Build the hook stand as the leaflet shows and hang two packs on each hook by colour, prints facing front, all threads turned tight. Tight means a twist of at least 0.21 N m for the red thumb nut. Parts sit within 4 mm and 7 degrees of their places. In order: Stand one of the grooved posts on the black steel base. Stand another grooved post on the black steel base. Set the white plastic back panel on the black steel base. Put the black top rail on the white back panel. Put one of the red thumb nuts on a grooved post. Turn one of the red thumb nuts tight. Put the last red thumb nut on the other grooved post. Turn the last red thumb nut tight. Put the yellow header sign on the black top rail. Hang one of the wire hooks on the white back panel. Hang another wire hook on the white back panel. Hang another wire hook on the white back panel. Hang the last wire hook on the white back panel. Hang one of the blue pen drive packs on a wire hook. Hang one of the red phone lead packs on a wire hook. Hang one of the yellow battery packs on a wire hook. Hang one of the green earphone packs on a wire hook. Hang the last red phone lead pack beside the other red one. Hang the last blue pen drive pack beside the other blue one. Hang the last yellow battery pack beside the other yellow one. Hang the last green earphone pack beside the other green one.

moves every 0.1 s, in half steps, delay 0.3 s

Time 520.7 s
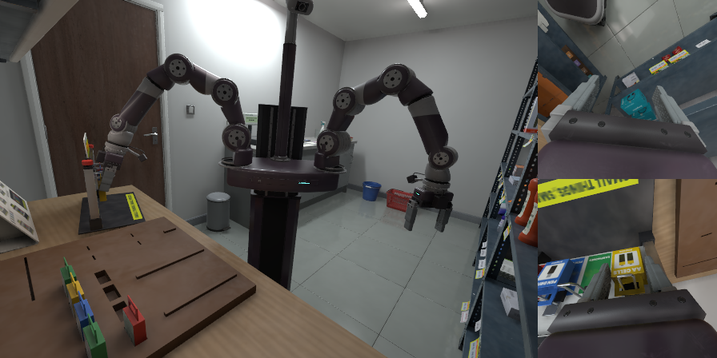C516 R360575452471594480557500418059e425471473 L631583426500600500600500507094e600471454

R591448502502496498500
R597450468503492497500
R597458441506492492500
R592468428509492488500
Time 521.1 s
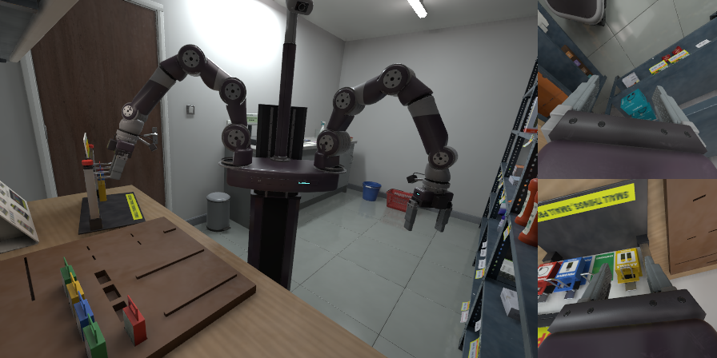C516 R370564457471593479558500418059e436463476 L631583426500600500600500507094e600471454

R588480417511490485500
R582492410511492485500
R573502406513492483500
R567512399514492480500
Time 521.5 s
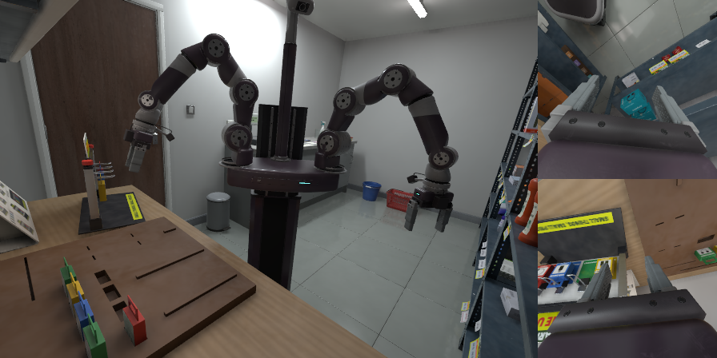C516 R394554444477596484563502422059e455454473 L631583425500600500600500507094e600471454

R560520394513492483500
R555526391511494483500
R551530392509494486500
R546534393508494488500
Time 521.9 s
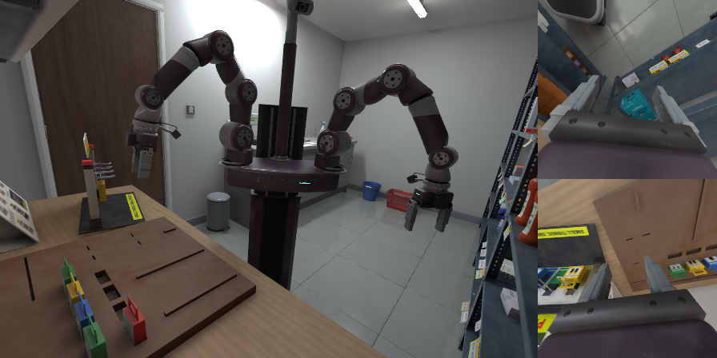C516 R408555426487599493566503425059e455455466 L631583426500600500600500507094e600471454

R541536392504496489500
R539540391502496491500
R536542389499496496500
R535540390494496499500
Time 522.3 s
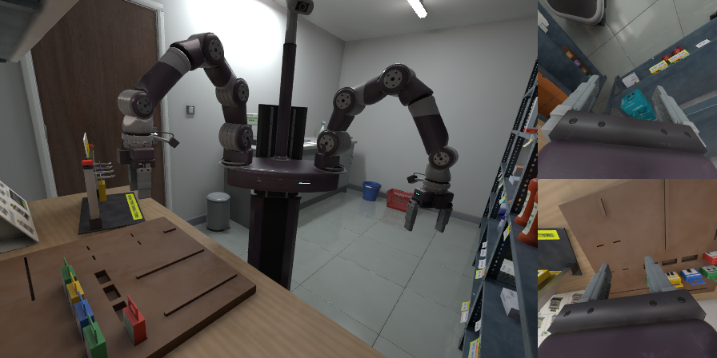C516 R420562400497600502570503429059e449465443 L631583425500600500600500507094e600471454

R536540387490496502500
R534540388487498507500
R534542386483498514500
R534538386475498518500
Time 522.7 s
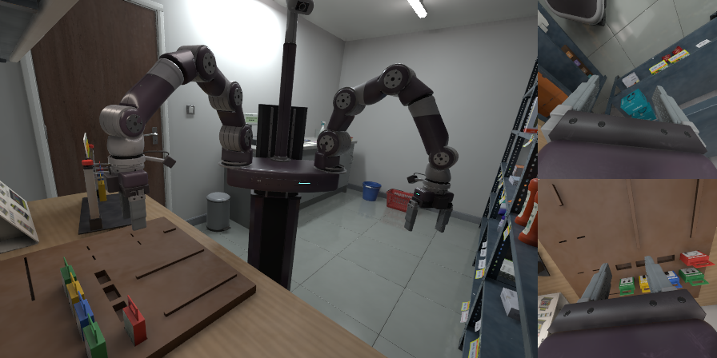C516 R427570378500600503572502430059e449475429 L631583425500600500600500507094e600471454

R534534386468498524500e539544454 Le500502500
R533528390466498530500e546542461
R529520411469498527500e543540474
R523512437474498520500e533532482
